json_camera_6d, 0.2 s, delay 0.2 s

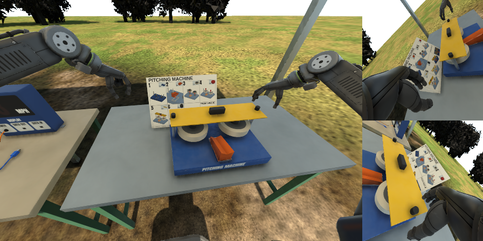R 376 -80 541, 0 75 66, -74 -45 50, 75, tips 12 -1 105, 19 86 105, 4 87 105, -11 80 102, -23 81 89. L -228 -103 465, 0 75 66, -67 49 -56, 30, tips 13 -18 105, 20 -61 106, 5 -61 105, -8 -34 55, -18 -33 50. Base. Camera 539, 0 -75 -66
{"right": {"position": [0.376, -0.080, 0.541], "rotation": [-0.674, 0.488, -0.555, -0.739, -0.449, 0.502], "gripper": 0.075, "thumb": [0.012, -0.001, 0.105], "index": [0.019, 0.086, 0.105], "middle": [0.004, 0.087, 0.105], "ring": [-0.011, 0.080, 0.102], "little": [-0.023, 0.081, 0.089]}, "left": {"position": [-0.228, -0.103, 0.465], "rotation": [0.743, 0.441, -0.503, -0.669, 0.491, -0.558], "gripper": 0.030, "thumb": [0.013, -0.018, 0.105], "index": [0.020, -0.061, 0.106], "middle": [0.005, -0.061, 0.105], "ring": [-0.008, -0.034, 0.055], "little": [-0.018, -0.033, 0.050]}, "base": [0.000, 0.000, 0.000]}

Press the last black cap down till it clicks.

{"right": {"position": [0.369, -0.145, 0.546], "rotation": [-0.673, 0.489, -0.555, -0.740, -0.444, 0.505], "gripper": 0.071, "thumb": [0.012, -0.002, 0.105], "index": [0.018, 0.082, 0.105], "middle": [0.004, 0.081, 0.105], "ring": [-0.011, 0.081, 0.102], "little": [-0.023, 0.081, 0.089]}, "left": {"position": [-0.228, -0.103, 0.464], "rotation": [0.743, 0.441, -0.503, -0.669, 0.491, -0.558], "gripper": 0.030, "thumb": [0.013, -0.017, 0.105], "index": [0.020, -0.061, 0.106], "middle": [0.005, -0.061, 0.106], "ring": [-0.008, -0.034, 0.055], "little": [-0.017, -0.033, 0.049]}, "base": [0.000, 0.000, 0.000]}
